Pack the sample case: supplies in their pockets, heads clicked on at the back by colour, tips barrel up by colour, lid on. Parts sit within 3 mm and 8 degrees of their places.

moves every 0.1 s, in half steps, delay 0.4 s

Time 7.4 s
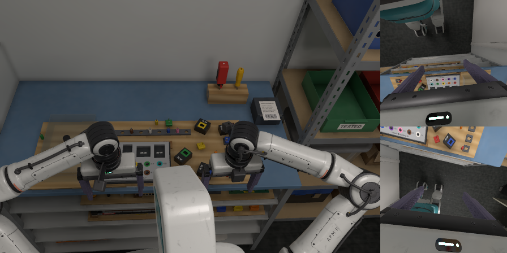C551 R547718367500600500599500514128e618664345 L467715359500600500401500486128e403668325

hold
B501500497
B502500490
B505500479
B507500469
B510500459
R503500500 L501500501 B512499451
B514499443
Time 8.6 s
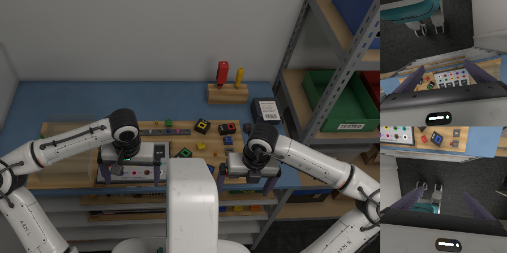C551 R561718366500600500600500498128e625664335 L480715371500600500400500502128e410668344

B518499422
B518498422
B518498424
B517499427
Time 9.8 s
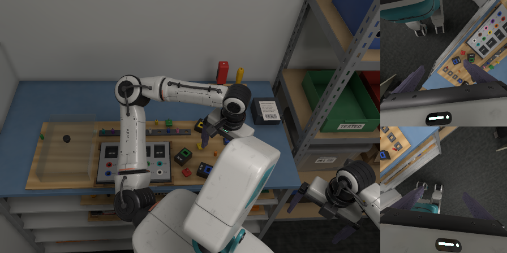C551 R608718342500600500578500438128e640664277 L547715395500600500422500562128e476668417

R499500501 L499500501 B502500499
B504500511
B508500524
R501500504 L500502503 B513500537
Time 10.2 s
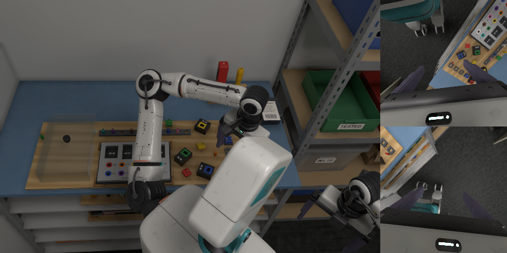C551 R613718337500600500572500431128e638664267 L557715395500600500428500569128e491668424

B518501548
B521501558
L499500501 B524501565
B525501570
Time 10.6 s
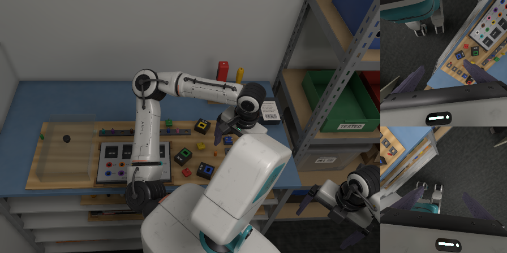C551 R613718345500600500577500436128e643664278 L553715399500600500423500564128e485668424

B526502572
R499500501 L499500501 B526502572
B525502570
B523502565
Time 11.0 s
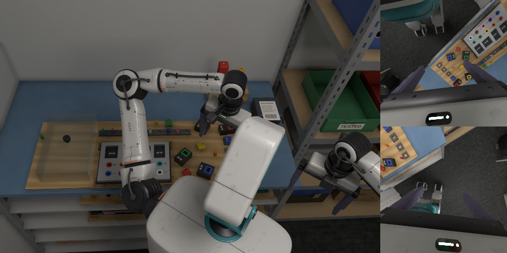C551 R611718367500600500586500450128e651664301 L543715410500600500414500550128e473668423

B520501558
B517501549
B513500538
R500500497 L501500499 B509500525
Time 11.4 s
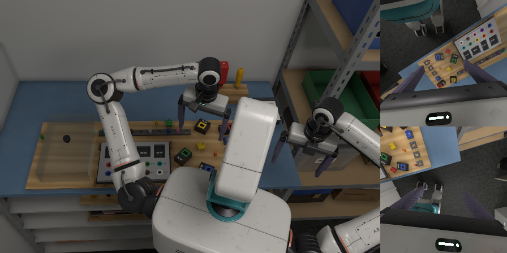C551 R603718394500600500595500470128e656664338 L526715421500600500405500530128e456668418

B504500511
R503500497
hold
hold
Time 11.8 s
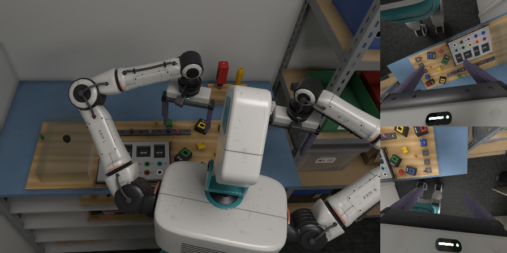C551 R594718409500600499599500484128e655664365 L515715425500600500401500516128e445668412

L501500501
hold
hold
R504496493 L504526499
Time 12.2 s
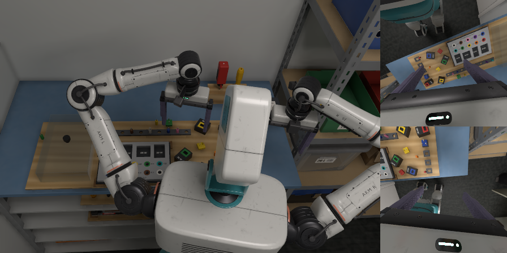C551 R594718409500600500599500484128e655664368 L515715425500600500401500516128e444668411

R509492483 L511554500500502500460
R520482462 L524572499500506500460
R529470443 L537584498500510500460
R535464432 L544592497500512500500e529522531
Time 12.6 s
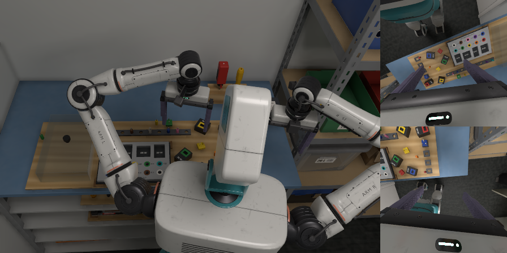C551 R594718409500600500599500484128e655664368 L515716426500600500401500515128e444668411

R535464429 L545596496501512499467e534522531
R532468435 L545598496501512499500e540528534
R527474444 L547598497500512497500e543534534
R518482464 L547598497500512497500
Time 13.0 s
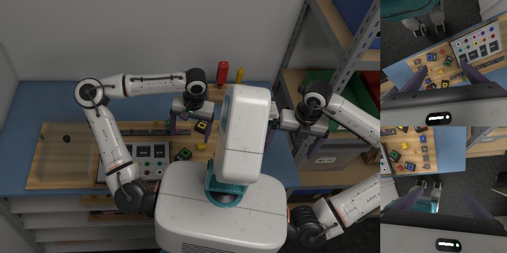C551 R599713400500600500599500484128e659666361 L521733425499600500402499521096e446673416

R511490482 L544594497501512499500
L538586500500510500500
L531576498500506500500
L518560499501504499500
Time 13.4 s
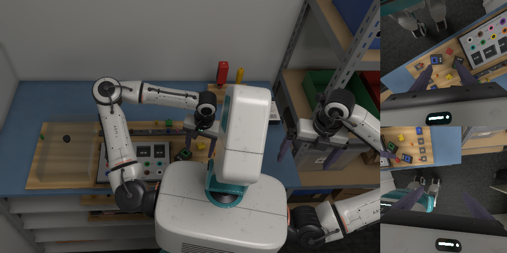C551 R606706387500600501599500484128e664669351 L531755425500600500405500530074e456679424

R499500499 L508542500e510518507
L501522501e504504502
L500508500
L500502500
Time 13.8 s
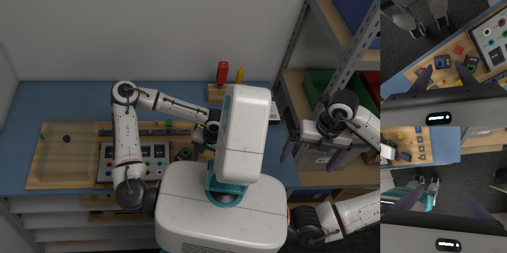C551 R607705386500600500599500484128e665670350 L539773424499600500407499536074e466688430

hold
hold
L499508499
L500518497
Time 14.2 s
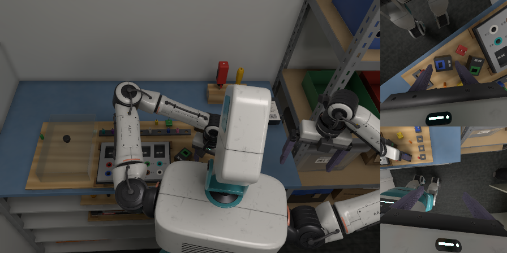C551 R606705385500600500599500484128e665669350 L540778424500600500407500537074e468690431

L500526497
L500528500
L499518501
L500508500
L500504500
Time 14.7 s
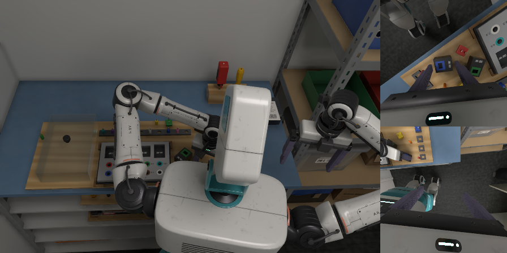C551 R606705385500600500599500484128e665669350 L540780424500600500407500537074e468691431

hold
hold
L500498500500500500460
L500498500500500500460
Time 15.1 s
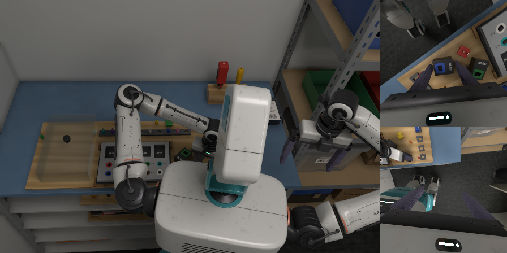C551 R606705385500600500599500484128e665669350 L539784424500600500407500537074e469693432

L500500500500500500460
hold
L500500500500500500460
L500500500500500500490
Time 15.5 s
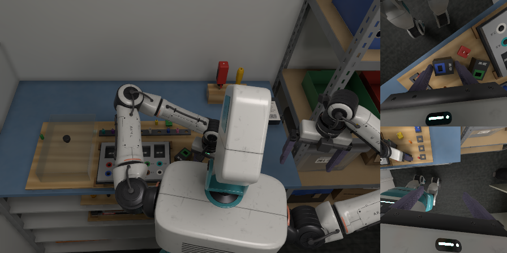C551 R606705385500600500599500484128e665669350 L539784424500600500407500537074e469693432

L500500500500500500490
L500500500500500500490
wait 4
L500480500
L497458500
L484446504500490500500
L463448507500478500500
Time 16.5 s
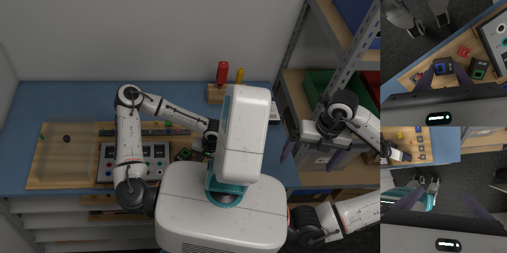C551 R606705385500600500599500484128e665669350 L539784424500600500407500537060e469694432

L435460512500462500500e432474474
L413474515500448500500e411484466
L402486518499440501500e401496458
L396494518499438501500e403504451
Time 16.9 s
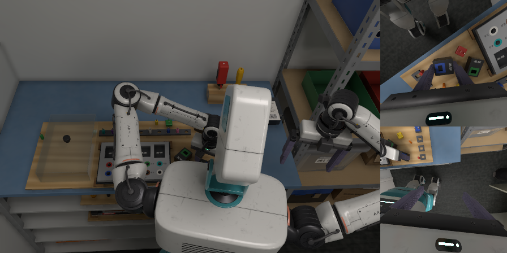C551 R607705385500600500599500484128e665669350 L538776424500600500406500534060e466690431

L396498518499438501500e404510444
L396500518499438501500e410516439
L397504519500438503500e414522435
L397506519500438503500e427526434
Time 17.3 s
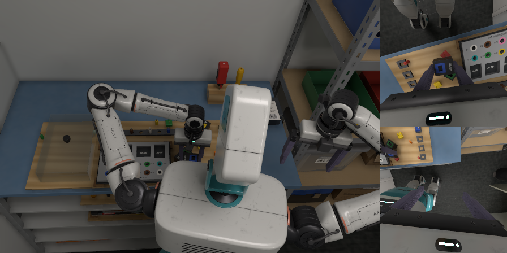C551 R606705385500600500599500484128e665670350 L520770427501600500400501497060e447687423

L397506519500438503500
L395506519500440503500
L395506519501440501500
L395506519501438501500
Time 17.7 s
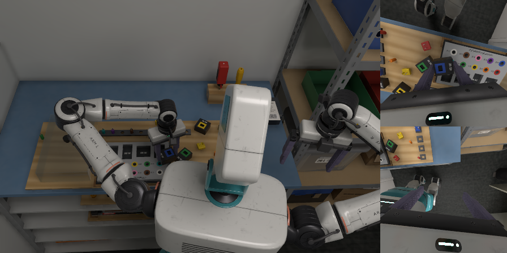C551 R606705385500600500599500484128e665669350 L497770431501600500413501451060e426691409

L396508521500438503500
L399508521500438503500
L405508518500442503500
L413506515500450500500
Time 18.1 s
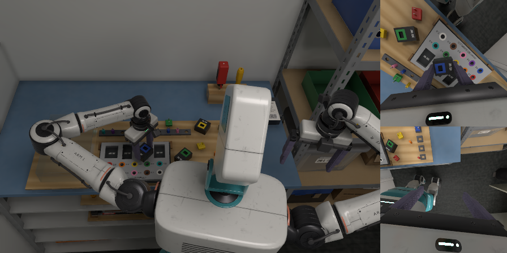C551 R606705385500600500599500484128e665669350 L471772436501600500450501413060e410701388

L437506512501466501500
L466506507500480503500
L487506504500490503500
L497504503
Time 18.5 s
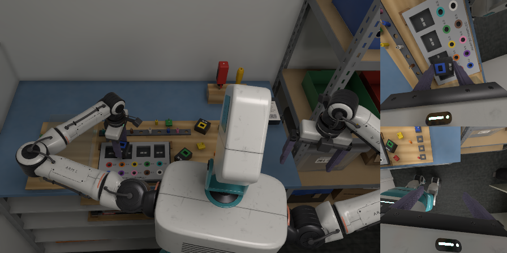C551 R606705385500600500599500484128e665669350 L452774439500600500489500401060e406707380

L500504500
hold
hold
L501500501
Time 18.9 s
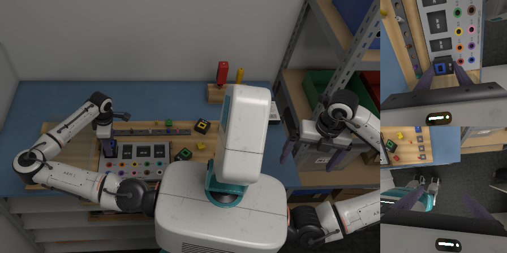C551 R606705385500600500599500484128e665669350 L443775441500600500508500400060e405709376

hold
L500500500
hold
L501502499
L503506500
L501510499
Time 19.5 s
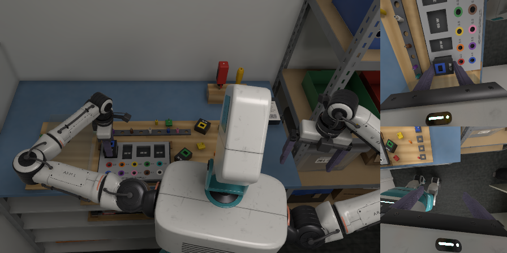C551 R606705385500600500599500484128e665669350 L443776441500600500508500400060e405709376

L500514500
L500518500
L500516500
L500510500
L500506500
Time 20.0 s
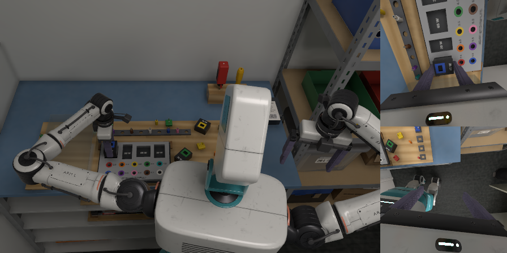C551 R606705385500600500599500484128e665669350 L443777441500600500508500400060e405709376

hold
hold
hold
L500500500500500500510
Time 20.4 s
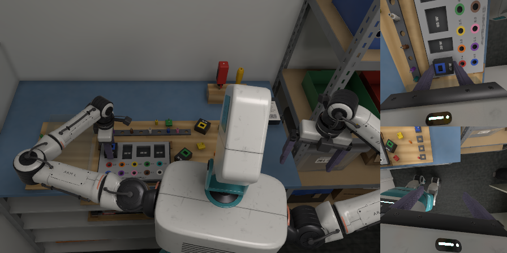C551 R606705385500600500599500484128e665669350 L443781441500600500508500400060e405709376

L500500500500500500509
hold
hold
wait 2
L503488500
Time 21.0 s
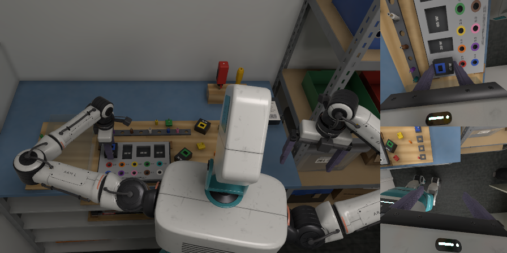C551 R606705385500600500599500484128e665669350 L443781441500600500508500400067e405709376

L504468502500502500500
L520460506500508500500
L549464514500516500500
L574474524500524500518e523462560
L594482530499530499500e533448573
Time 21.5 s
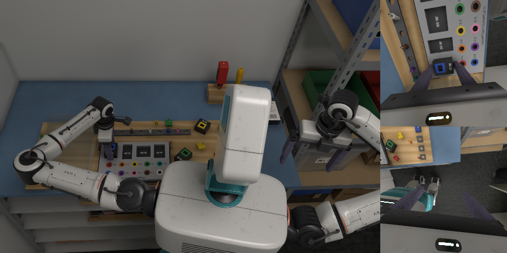C551 R606705385500600500599500484128e665669350 L443780441500600500508500400069e405709376

L602490533500534500500
L606496532500536500500
L606500532500536497500
L605502533500534497500
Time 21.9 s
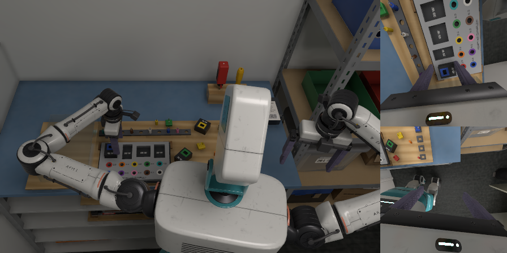C551 R606705385500600500599500484128e665669350 L453772444500600500496500400069e408704384

L605504533501534499500e574476573
L605506533501536499500e580480568
L605506533501536499500e583488562
L605506533500534497500
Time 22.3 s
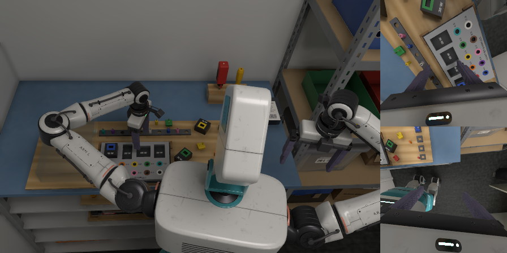C551 R606705385500600500599500484128e665669350 L476771451499600500470499405087e420695403

L605506533500534497500
L605508533501534499500
L605508533501534499500
L605506533501536499500e599512530
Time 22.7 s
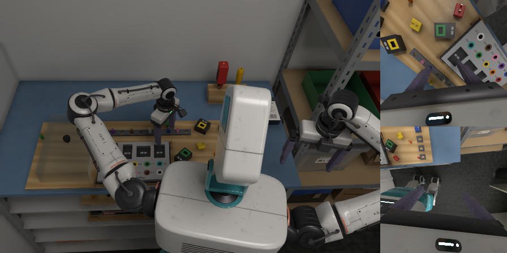C551 R607705385500600500599500484128e665669350 L499772459499600500445499416087e438690419

L605506533501536499500e603512522
L604506535503534500500e607518515
L604506535503534500500e609524505
L602508536501534499500e620530497
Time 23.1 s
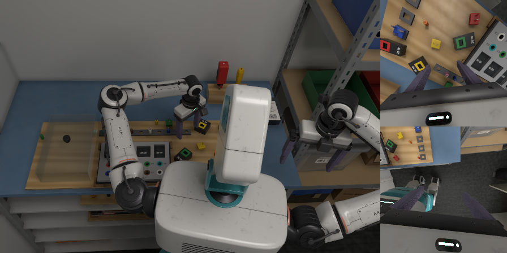C551 R606705385500600500599500484128e665669350 L523774466500600499425499434087e459693430

L592508531501530499500
L577506527504526499500
L552506520504518499500
L524506514503508500500
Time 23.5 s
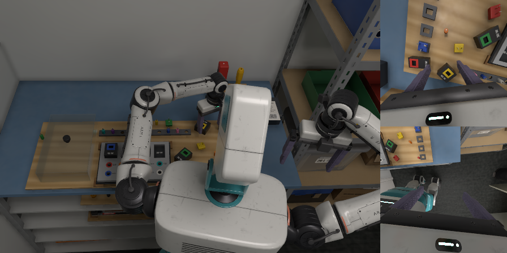C551 R606705385500600500599500484128e665669350 L547775473499600499410499457087e484697434

L507504507501504499500
L500504503
hold
hold
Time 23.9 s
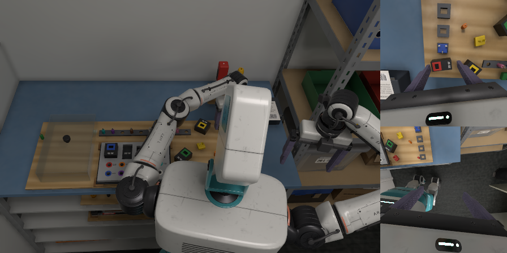C551 R607705385500600500599500484128e665669350 L564777478500600499403500475087e507704430

hold
L500508503
L500518503
L500526500
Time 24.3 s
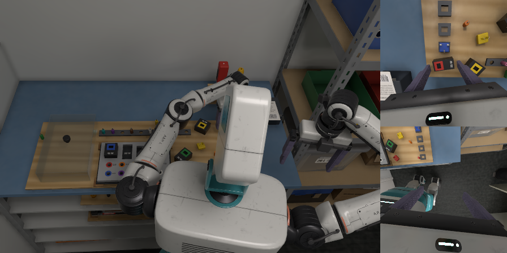C551 R606705385500600500599500484128e665669350 L565778479500600500403500477087e509705429

L500528500
L500520500
L500510500
hold
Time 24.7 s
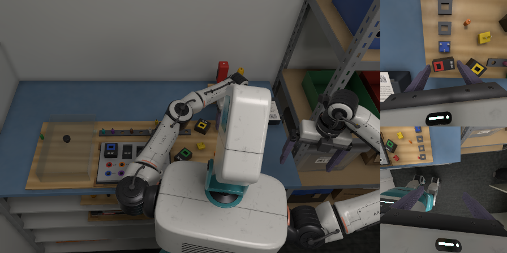C551 R606705385500600500599500484128e665669350 L565781479501600500403500477087e509707429

hold
L500500500500500500460
L500500500500500500460
L500500500500500500460
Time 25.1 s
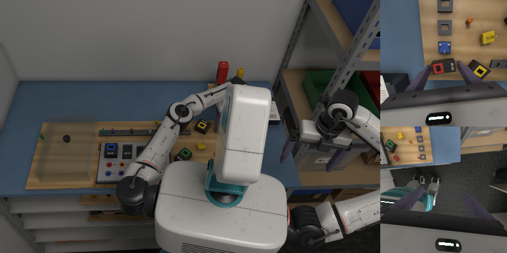C551 R606705385500600500599500484128e665669350 L565784479500600500403500477087e509708429

hold
L500500500500500500460
L500500500500500500490
L500500500500500500490
L500500500500500500490
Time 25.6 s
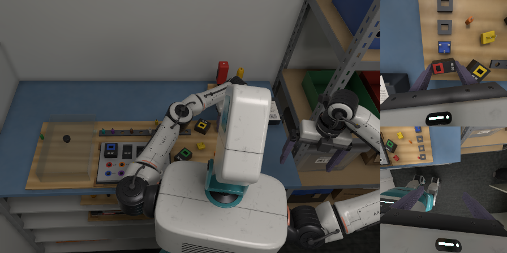C551 R606705385500600500599500484128e665669350 L565784479500600500403500477072e509708429

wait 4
L497474500500498500500
L492448497500496500500
L468448489500488500500e449454515
L443466480499478501500
L420478473499470501500
L406486467497466500500
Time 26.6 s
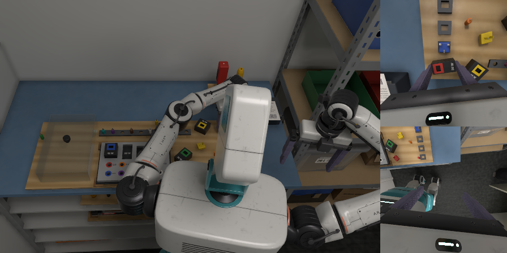C551 R607705385500600500599500484128e665669350 L564780479500600500403500476072e508707429

L401492464497464500500e385468500
L401496464497462500500
L402498466499462501500
L401500467499462501500
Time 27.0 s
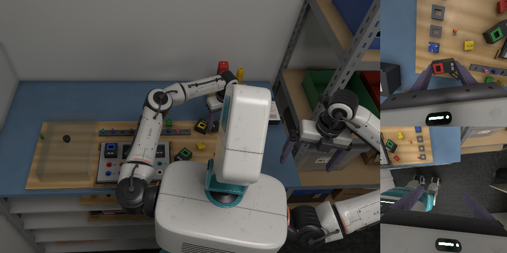C551 R606705385500600500599500484128e665669350 L551773475500600501409500459072e492698433

L401502467497462500500e405486471
L399502465497462500500
L402502466499462501500
L402504466499462501500
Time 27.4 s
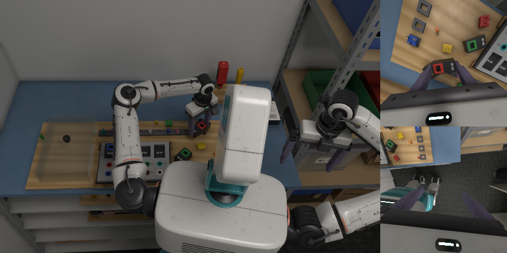C551 R606705385500600500599500484128e665669350 L526772466500600501427501432072e461692430

L402504466499462501500
L402504466499462501500e423504444
L403502467499464501500
L404502464499464501500
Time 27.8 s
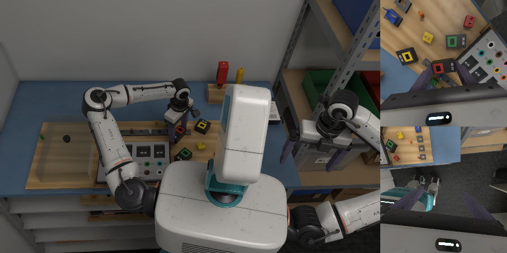C551 R606705385500600500599500484128e665669350 L507773459501600501446501416072e445690424

L402504466499462501500
L403504467499464501500
L411504469499466501500
L422504472499470501500
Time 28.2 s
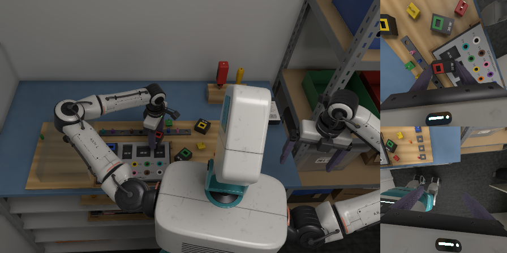C551 R607705385500600500599500484128e665670350 L486774451501600500472500404072e427692411

L444504481500480503500
L468502489500488503500
L486502497
L497502500500498500500
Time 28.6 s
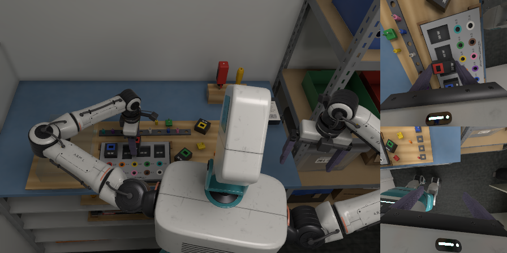C551 R606705385500600500599500484128e665669350 L465775444501600500500500400072e413699394

L500504500
hold
hold
hold
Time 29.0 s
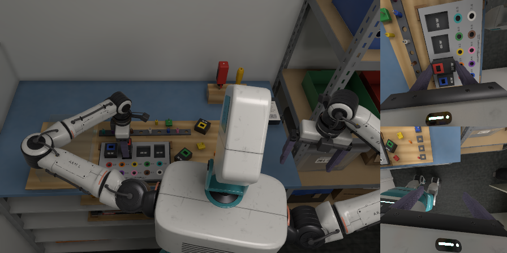C551 R606705385500600500599500484128e665669350 L459775442500600500508500400072e409703386

L500504500
L500508500
L500512500
L500514500
L500516500
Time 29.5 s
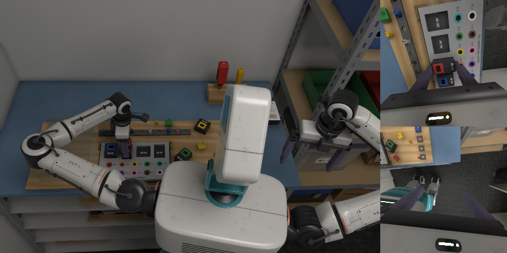C551 R606705385500600500599500484128e665669350 L459776442500600500508500400072e409703386

L501516499
L501512499
L500506500
hold
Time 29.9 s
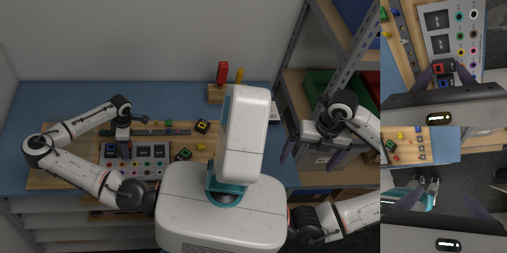C551 R606705385500600500599500484128e665669350 L459779442500600500508500400072e409704387

hold
L500502500500500500510
L500502500500500500509
hold
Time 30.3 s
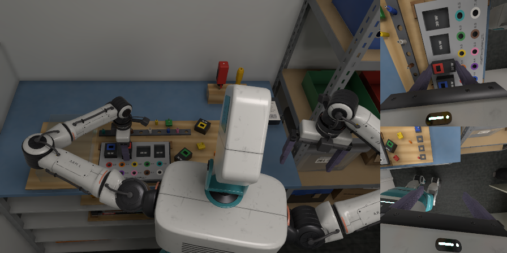C551 R606705385500600500599500484128e665669350 L459781442500600500508500400072e409704387

hold
L500496500
L503478500500502500500e503490503
L510460505e505480506
L532460517500506500500e516474529
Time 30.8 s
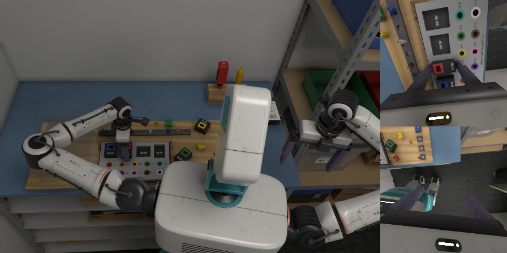C551 R606705385500600500599500484128e665669350 L459781442500600500508500400082e409704387

L554468529500512500488e531468553
L577480538499516499500e547462574
L589490545500518500500e560464581
L596498547500520500500e571466582
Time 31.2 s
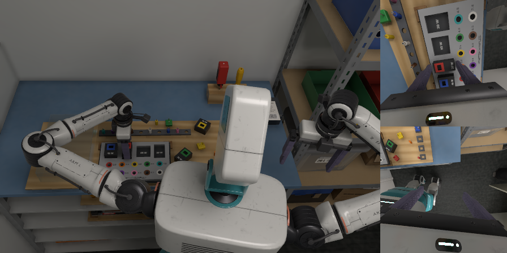C551 R606705385500600500599500484128e665670350 L462775443500600501505501400081e410701389

L596500547500520500500
L596502547501520499500
L596506547501520499500
L595508548501520499500
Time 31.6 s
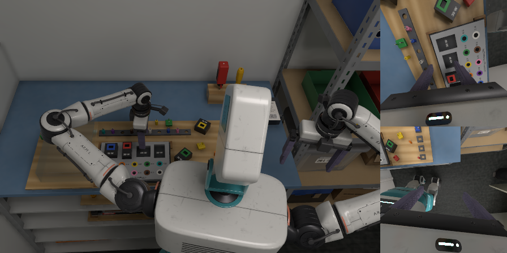C551 R606705385500600500599500484128e665669350 L478772452500600500494500400069e419694402

L595508548501520499500e587500550
L595510548501520499500e590504544
L595508548501520499500e593512539
L595510548501520499500e599518533
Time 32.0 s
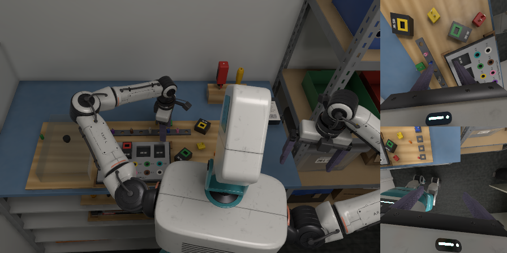C551 R606705385500600500599500484128e665669350 L500773462499600499478499402069e437690419

L590510547501518499500e597522525
L576508541503516497500e584520517
L560508532504512499500
L533508521503508500500
